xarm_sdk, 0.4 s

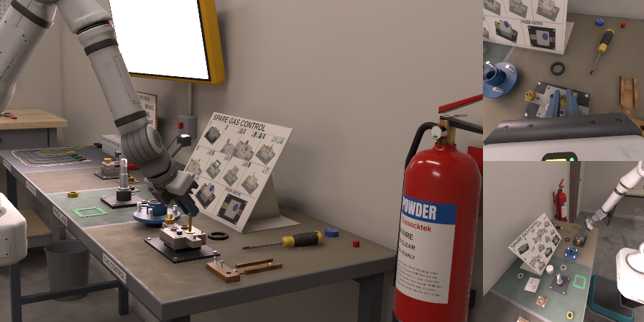R 507 -200 99, 63 22 -75, 33 -95 -1, 12. Camera -104 -1396 465, 52 83 -18, 85 -52 3
arm.set_servo_cartesian([507.3, -199.6, 99.1, -179.5, -41.5, 18.6])
arm.set_gripper_position(91)

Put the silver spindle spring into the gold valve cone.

arm.set_servo_cartesian([507.4, -199.6, 95.9, -179.5, -41.5, 18.7])
arm.set_gripper_position(62)
